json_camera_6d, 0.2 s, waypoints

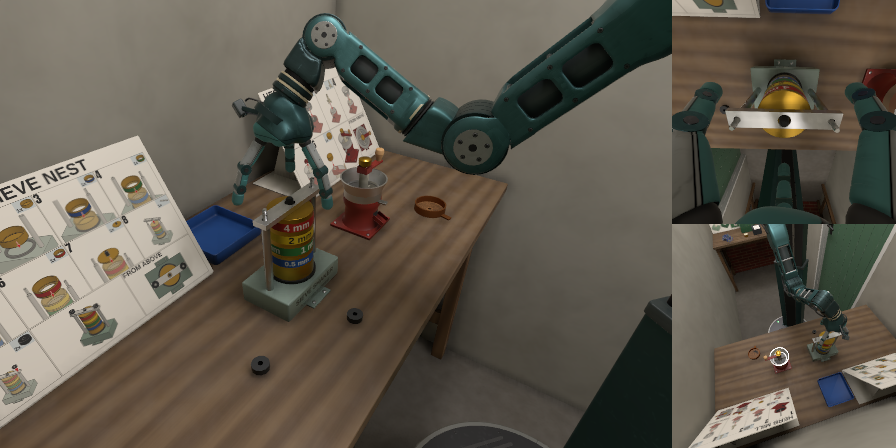R -87 -64 732, -5 83 56, 87 -24 43, 148, tips 0 -85 153, 73 42 152, -73 42 152. Base. Camera 577, 3 -83 -55
{"arm": {"position": [-0.087, -0.064, 0.732], "rotation": [-0.491, -0.505, 0.710, 0.870, -0.237, 0.433], "gripper": 0.148, "thumb": [0.000, -0.085, 0.153], "index": [0.073, 0.042, 0.152], "middle": [-0.073, 0.042, 0.152]}, "base": [0.000, 0.000, 0.000]}

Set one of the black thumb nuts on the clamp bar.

{"arm": {"position": [-0.086, -0.065, 0.731], "rotation": [-0.498, -0.509, 0.702, 0.866, -0.244, 0.437], "gripper": 0.148, "thumb": [0.000, -0.080, 0.153], "index": [0.071, 0.041, 0.152], "middle": [-0.071, 0.041, 0.152]}, "base": [0.000, 0.000, 0.000]}
